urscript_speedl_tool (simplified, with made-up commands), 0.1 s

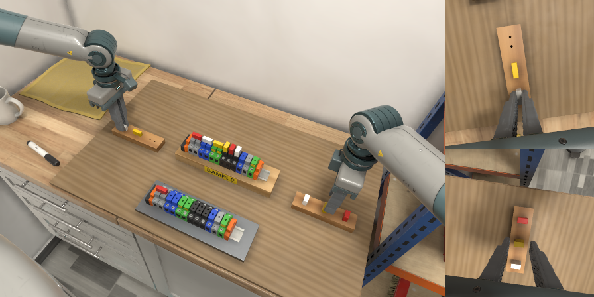R 292 666 395, 1 100 0, -43 0 -90, 39. L -277 699 663, -1 100 0, -43 0 -90, 9. Base. Camera 748, 3 77 64, 100 -4 0

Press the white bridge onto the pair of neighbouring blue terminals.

right: speedl(in_tool([0.000, 0.000, 0.000, 0.00, 0.00, 0.00]), a=5)
right: rq_move(178)
left: speedl(in_tool([0.008, 0.004, -0.074, 0.00, 0.00, 0.00]), a=5)
left: rq_move(255)
set_base([0.000, 0.000, 0.00])
